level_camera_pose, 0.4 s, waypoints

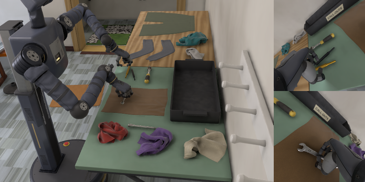R -130 1005 1445, 0 100 0, 99 0 -15, 1, tips 17 34 107, 19 56 107, 6 45 63, -10 43 56, -22 42 51. L -140 956 1747, 0 100 0, -100 0 1, 14, tips 17 -26 106, 17 -68 108, 6 -43 75, -10 -40 66, -21 -39 60. Base. Camera 1019, -3 55 83, 100 6 0
R468751611500600500599500485001t500500500i500500500m500500500r500500500l500500500 L465739687500600500400500501014t500500500i500500500m500500500r500500500l500500500 B500500500

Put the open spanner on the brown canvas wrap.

R468753611500600500599500485000t501508495i501495498 L465739687500600500400500501015i499499499m500500499l501500500
